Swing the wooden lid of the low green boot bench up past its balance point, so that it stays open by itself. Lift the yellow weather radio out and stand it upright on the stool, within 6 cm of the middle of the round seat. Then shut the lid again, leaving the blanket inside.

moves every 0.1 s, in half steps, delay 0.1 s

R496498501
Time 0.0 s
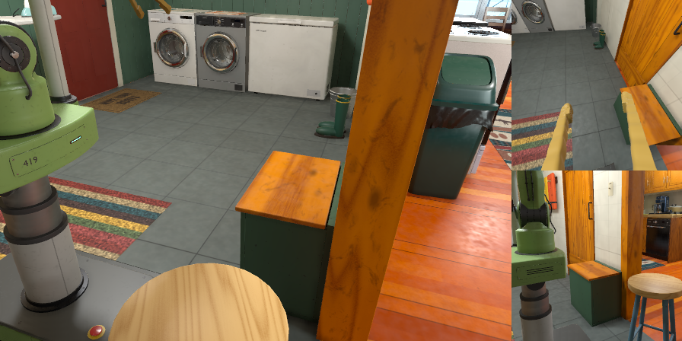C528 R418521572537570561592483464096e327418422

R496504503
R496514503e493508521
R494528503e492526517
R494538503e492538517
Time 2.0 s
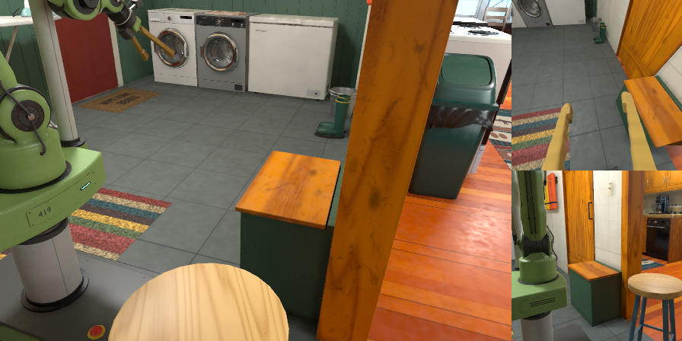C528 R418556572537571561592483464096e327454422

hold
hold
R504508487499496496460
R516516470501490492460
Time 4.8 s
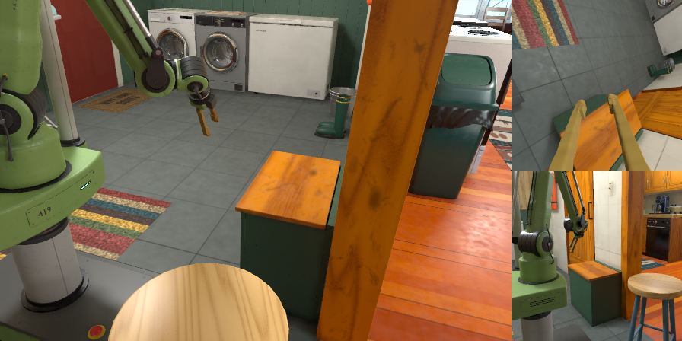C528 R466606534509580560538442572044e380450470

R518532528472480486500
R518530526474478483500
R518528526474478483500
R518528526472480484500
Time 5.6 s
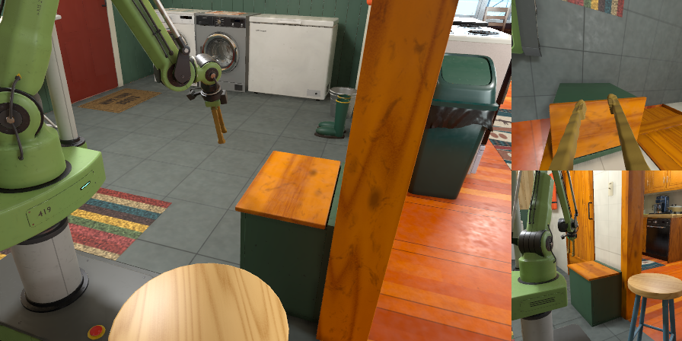C528 R475620545515595527500473596044e389455484

R518526526472480484500
R518526526474478485500
R517526524474478485500
R517526524472480484500
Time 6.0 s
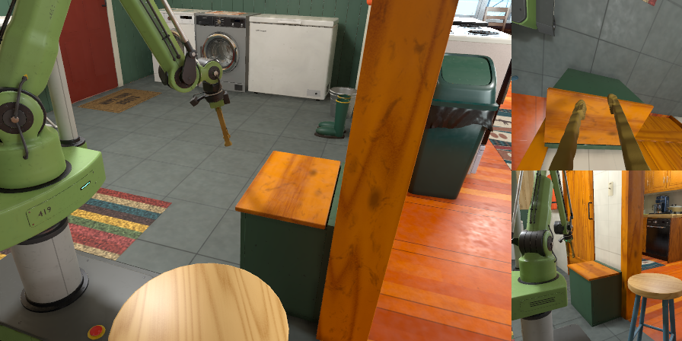C528 R479626550523597510482494598044e394459494

R518526526472480484500
R518526526472480486500
R517526524472478486500
R520526526474478483500
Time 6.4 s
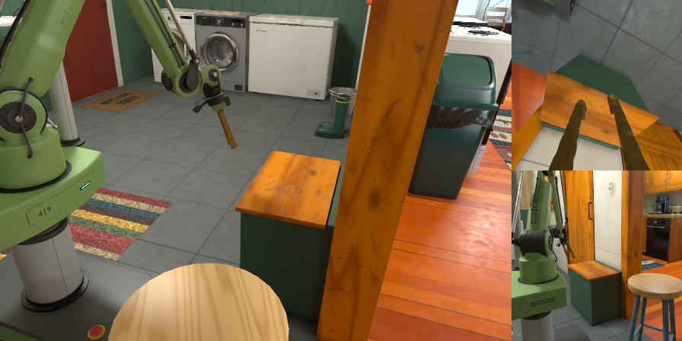C528 R483632556534594495468517593044e398465505

R520526526474478483500
R520526528472480484500
R518526530472480486500
R518528530472480486500
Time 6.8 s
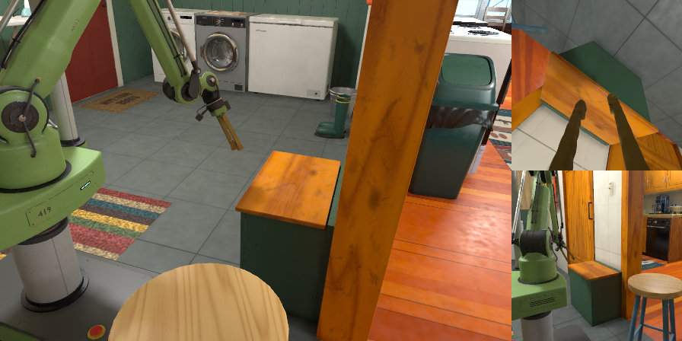C528 R487639561547586483457540581044e402473518

R522528529474478483500
R522528531474478483500
R522530531472480484500
R521532534472480484500
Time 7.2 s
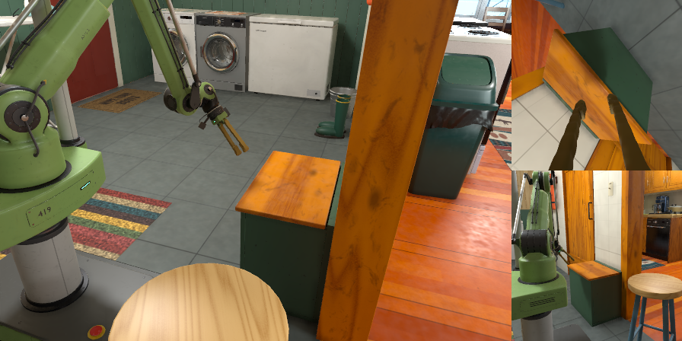C528 R492645568560576475451560564044e406484530

R523534535472478486500
R525532537474478485500
R525536539474480483500
R525538539472480484500
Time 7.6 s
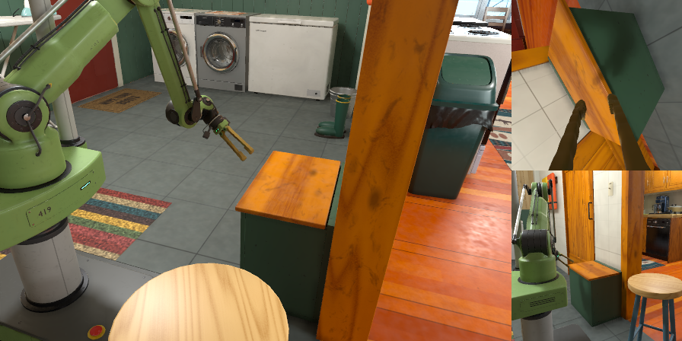C528 R498653575572563471450576541044e409499543

R526538541474480485500
R525534539478482487500
R518528532483486490500
R513520522487490492500
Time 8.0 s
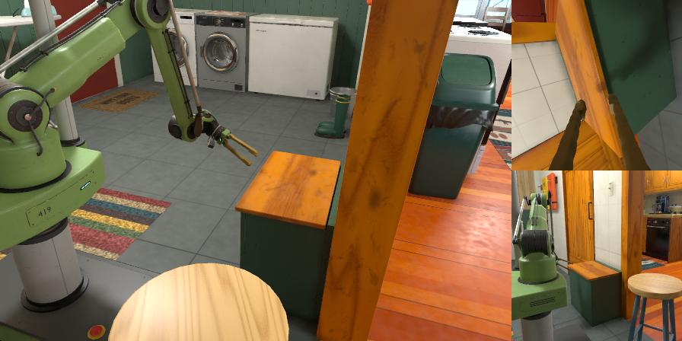C528 R503661584582549472455587520044e412515553

R506510513493494495500
hold
hold
hold
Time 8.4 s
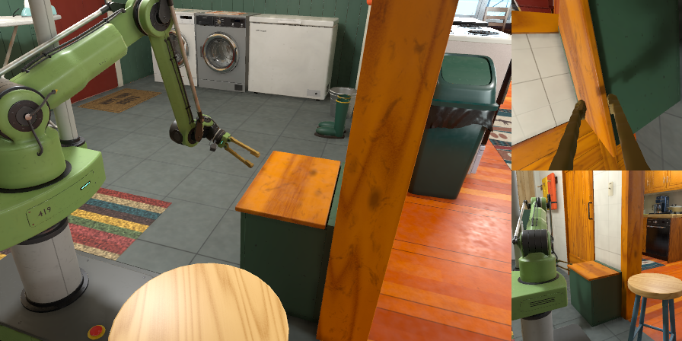C528 R505663586585546472457589514044e413521556

hold
hold
hold
R500496500
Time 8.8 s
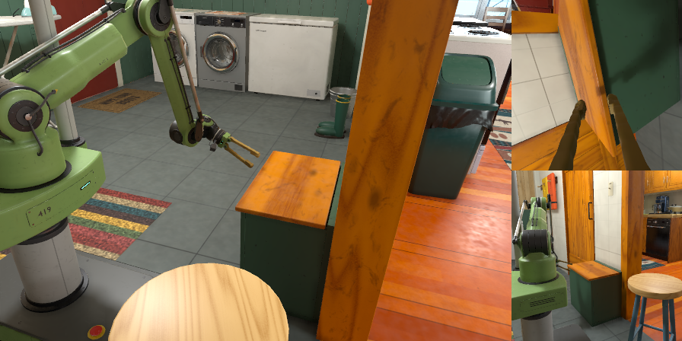C528 R505663586585546472457589514044e413521555

hold
hold
R508510499498500498500
R518520496497500496500
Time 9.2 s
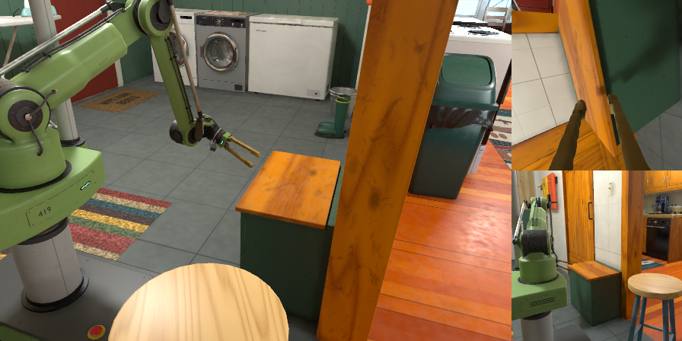C528 R505663586585546472457589514044e413521555

R525530493499500494500
R527530492499500494500
R527528494
R527520492499500496500
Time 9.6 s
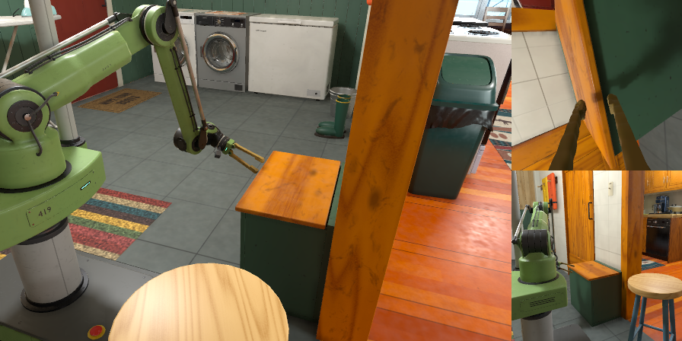C528 R511670585586542472460591513044e417529556

R525512493
R519502493
R511486494
R506474497
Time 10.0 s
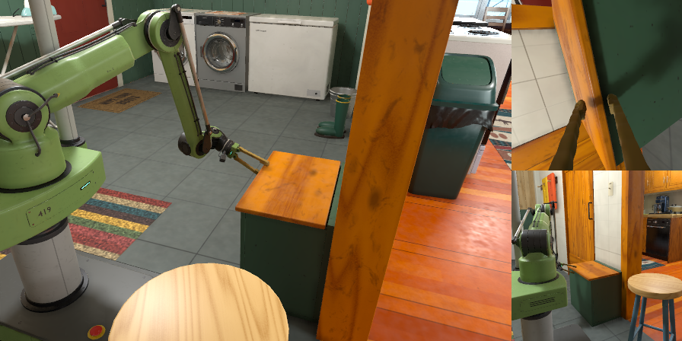C528 R515672583587541472461591513044e420533555

R500458500501500504500
R500444500501500508500
R508420497503498510500
R517406494504498512500
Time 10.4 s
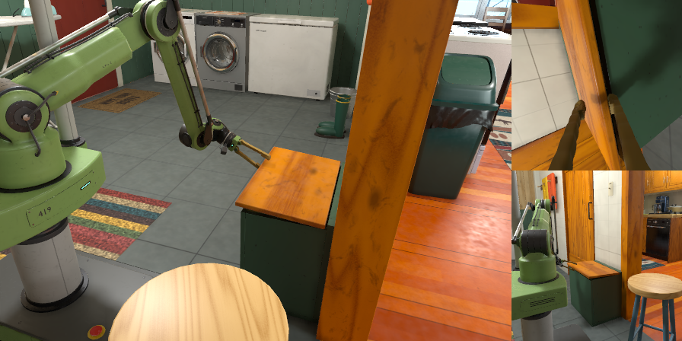C528 R516663583585545472457589514046e419524552

R529398490504500512500
R539398487504500512500
R544398484504500512500
R548400481504500512500
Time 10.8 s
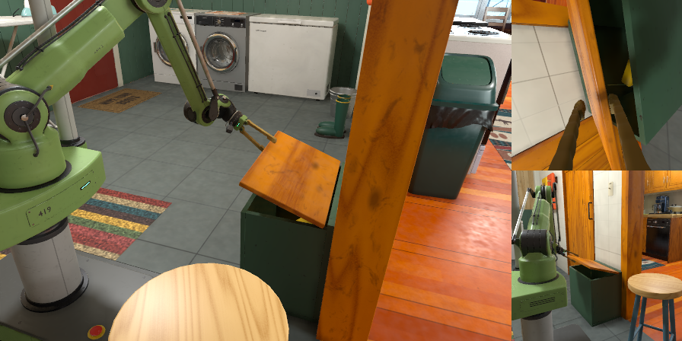C528 R521642581579555474448583517046e416503541

R554404481503498510500
R558408480503498510500
R564412477504498512500
R569416476504498512500
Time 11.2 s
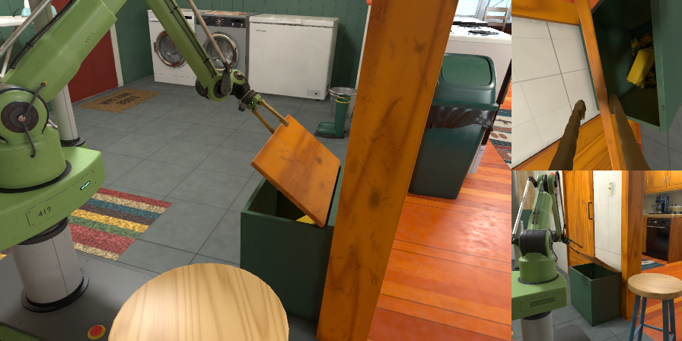C528 R532622578573564476439577520046e413488528

R575422474504500512500
R579428473504500512500
R585436470503500510500
R589442470503498510500
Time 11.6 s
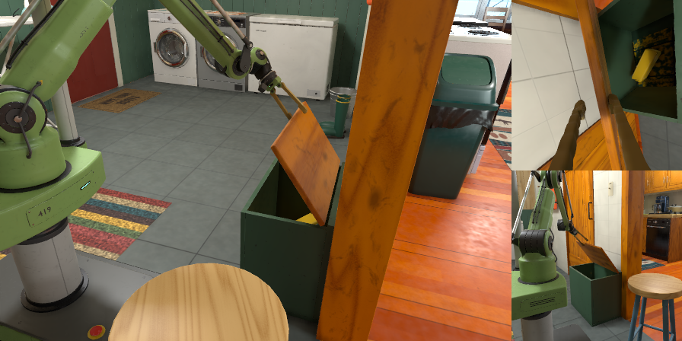C528 R547607573565572478431569522045e414480517

R593450469504498512500
R594458467504500512500
R589468470503500510500
R579474473503500508500
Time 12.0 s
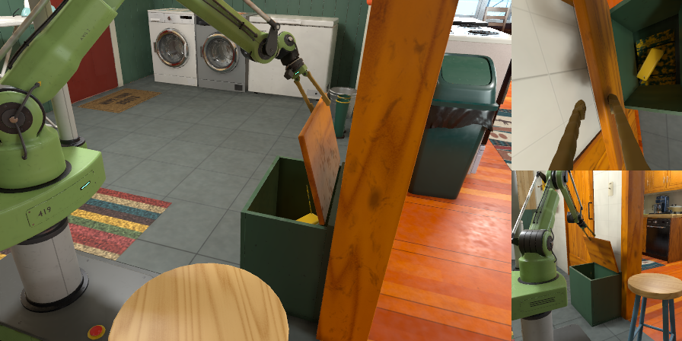C528 R567597567557580481424561524045e421482511

R567482477503500506500
R556488480503498504500
R546492484503498504500
R541494486501500504500
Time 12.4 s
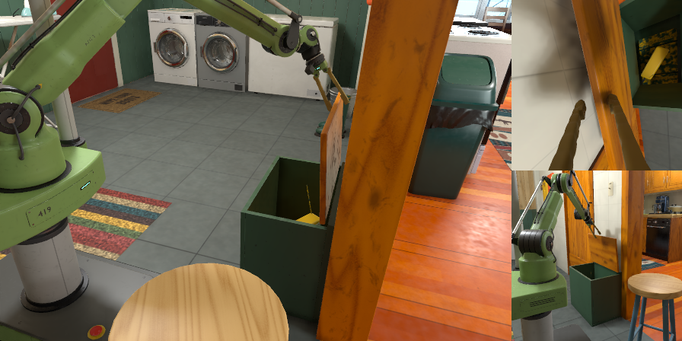C528 R580594562553583483421555525044e428487508

R537496489501500504500
R529494492
R508484497
R481472507
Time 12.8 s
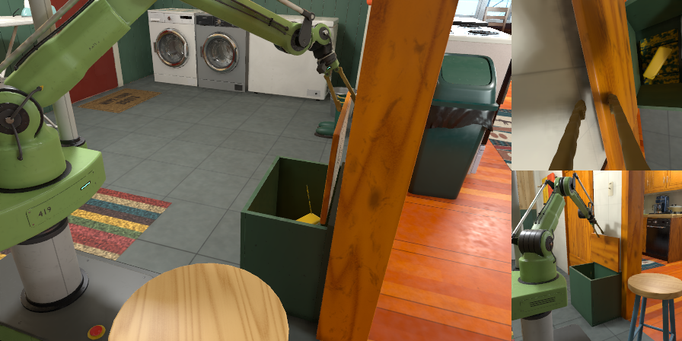C528 R587593560550585484419553526044e433492507

R454458516502502500500
R434456523506504501500
R415472526510508501500
R403500529516512502500
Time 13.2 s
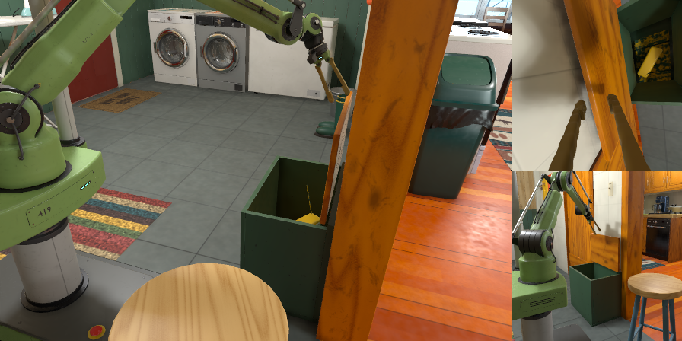C528 R576585563550586485420552529044e427485506

R406532521522516501500
R418558505527520502500
R431580495531522504500
R442590486531522506500
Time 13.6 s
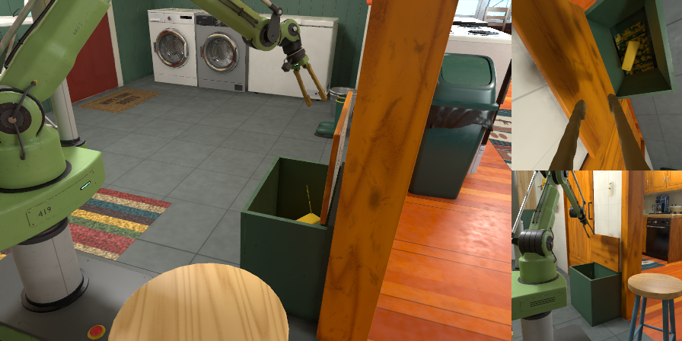C528 R557594566548587494424545548044e417475504

R447596481531522506500
R449596481531524506500
R449596481531524504500
R451596480529522504500
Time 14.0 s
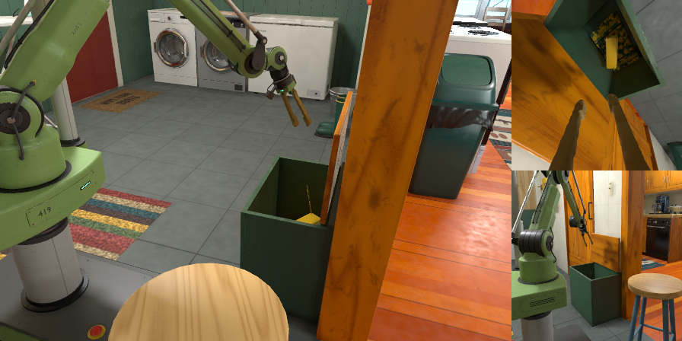C528 R546615562546588507434530569044e417475502

R449594481529522506500
R451594482529522506500
R453588482527520504500
R459578483523518503500
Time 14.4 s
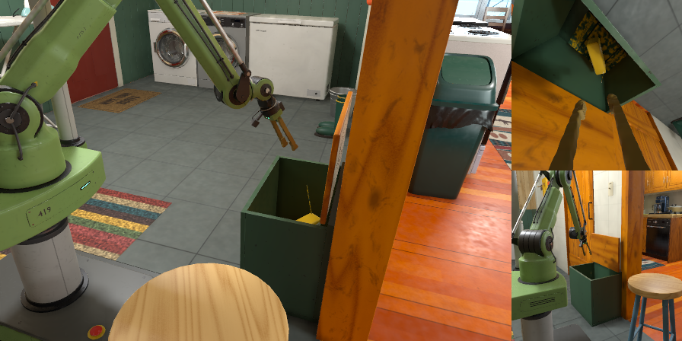C528 R536636558547586519446511583044e423479502

R468556488517512504500
R479536495511508505500
R490516497506504503500
hold
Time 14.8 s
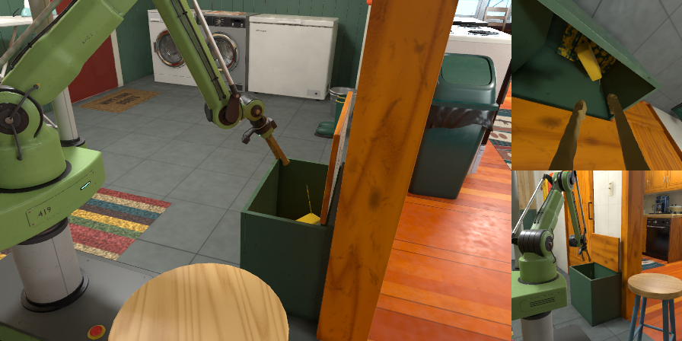C528 R530647556547585525454500589044e428485504

hold
hold
R509510505
R518526512
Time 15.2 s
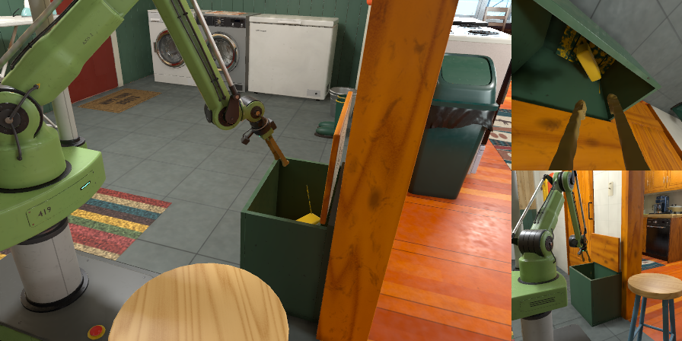C528 R530648556547585525453499588044e429485503

R531546522502500500500
R542558529504500499500
R551570532506500499500
R553574533506500499500
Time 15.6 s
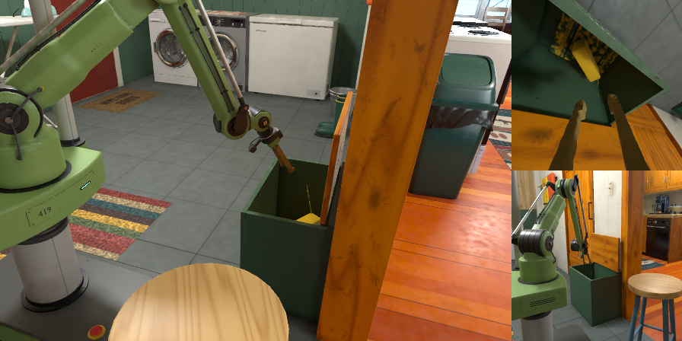C528 R538659561547584527453498588044e436494507

R555576535506500499500
R557576537506500499500
R553574535
R549574532504502497500
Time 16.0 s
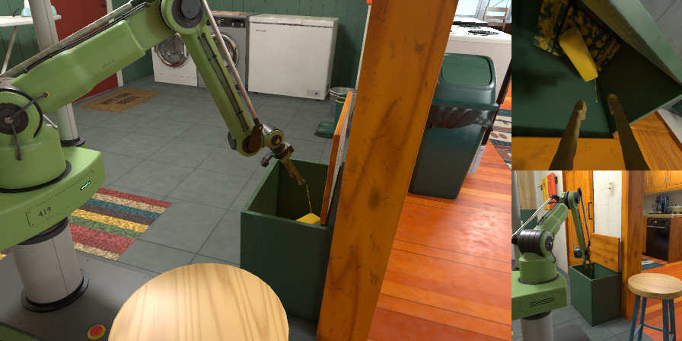C528 R550676569547583530453494588044e446513512

R542568527
R535562521502500500500
R526550517
R520542513
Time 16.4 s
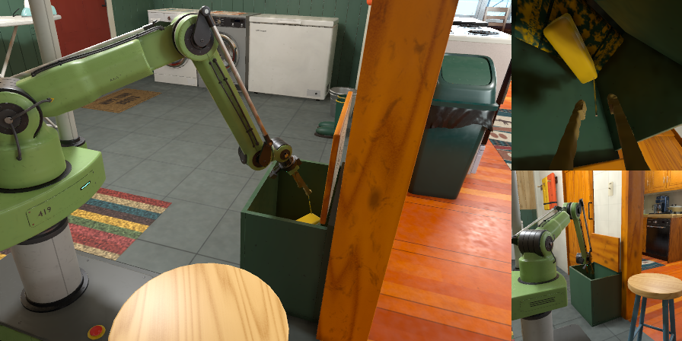C528 R559691574547582531454493588044e453530515

R516530512
R511520509
R507508505
hold
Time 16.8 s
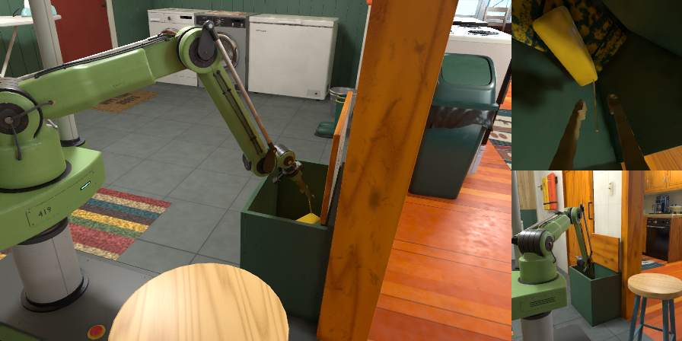C528 R562697576547582531454493588044e455539517

hold
hold
R496500497
R493502491
hold
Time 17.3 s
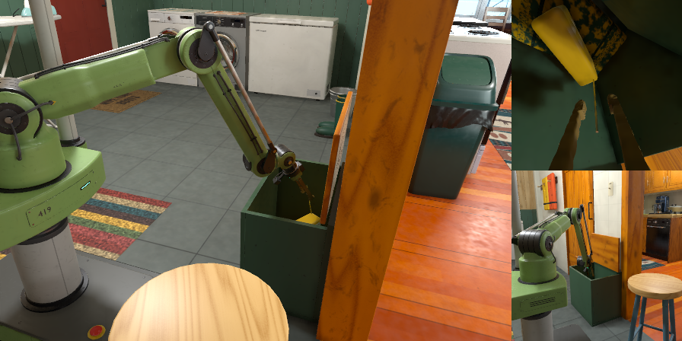C528 R562697576548582531454493588044e455539517

R498498498
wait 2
R498498500500500500460
R500498500500500500460
R500498500500500498460
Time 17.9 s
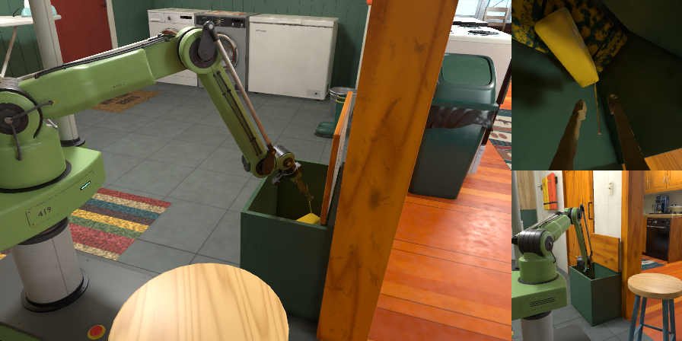C528 R561698575548582531454493588044e456539516

hold
R498498500500500500462
hold
hold
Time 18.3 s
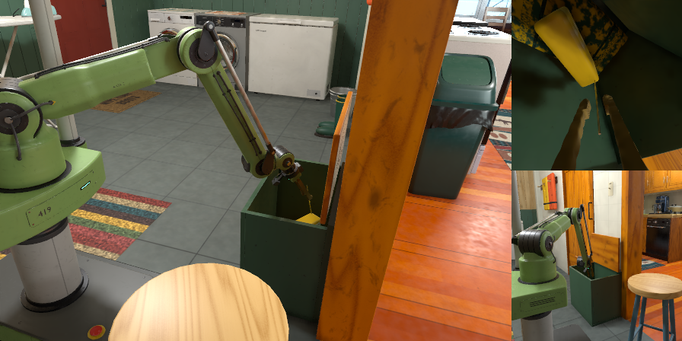C528 R561698575548582532454493588021e456539517

hold
hold
hold
hold
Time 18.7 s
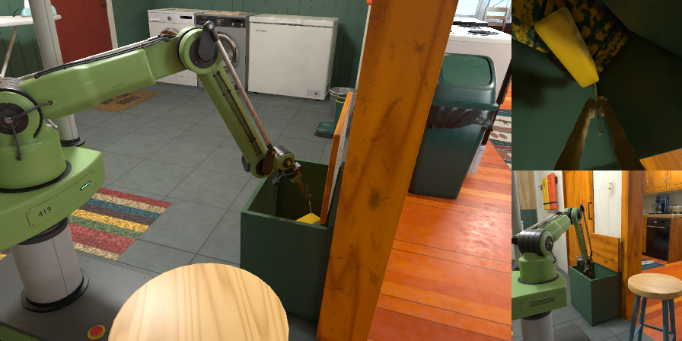C528 R561698575548582531454493588003e456539516

hold
R491490493
R484482484
R476474473500498500500
R470468470
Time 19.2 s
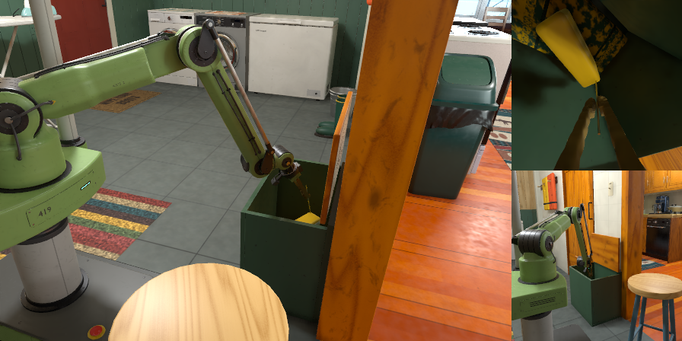C528 R560697573548582532454493588003e455537516

R465464468500498500500
R466458472500494498500
R467448482500490498500
R469446492500486500500
